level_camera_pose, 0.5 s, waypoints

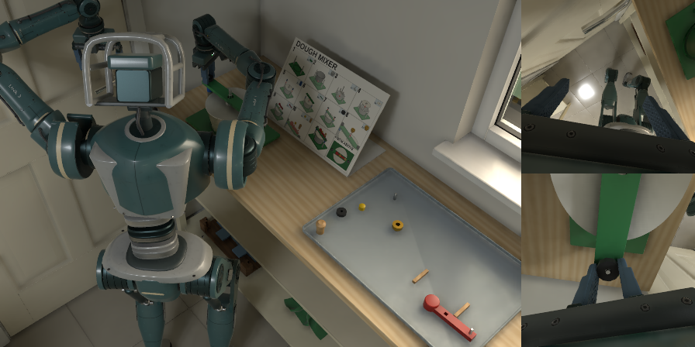R -188 1221 1615, -1 100 2, -47 1 -88, 29. L -479 1026 1414, 0 100 0, 100 0 -9, 110. Base. Camera 2203, -1 73 69, 100 1 0
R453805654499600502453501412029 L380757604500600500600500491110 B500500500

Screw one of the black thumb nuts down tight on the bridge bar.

R453805654499600502453501412044 L380757603
